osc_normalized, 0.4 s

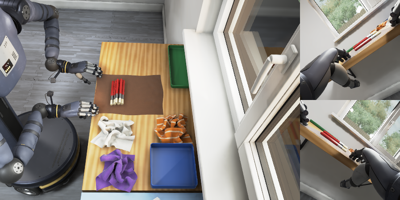R 424 -10 738, 69 18 -70, 68 18 71, 81, tips 15 -1 125, 21 94 125, 4 95 125, -12 95 122, -27 92 108. L 387 201 738, 71 3 -70, -70 -4 -71, 81, tips 15 1 125, 21 -95 125, 4 -95 125, -13 -95 122, -27 -93 108. Base. Camera 755 -698 1846, -4 59 -80, 99 14 5

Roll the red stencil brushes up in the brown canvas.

[-0.076, -0.012, 0.001, 0.000, 0.000, 0.000, -0.60, 0.000, 0.000, 0.000, 0.000, 0.000, 0.000, 0.000, -0.008, -0.001, 0.000, 0.000, 0.000, 0.000, 0.000, 0.000, -0.074, -0.008, 0.001, 0.000, 0.000, 0.000, -0.36, 0.000, 0.000, 0.000, 0.000, 0.008, -0.002, 0.000, 0.000, 0.000, 0.000, 0.000, 0.000, 0.000, 0.000, 0.000, 0.000, 0.000, 0.000]
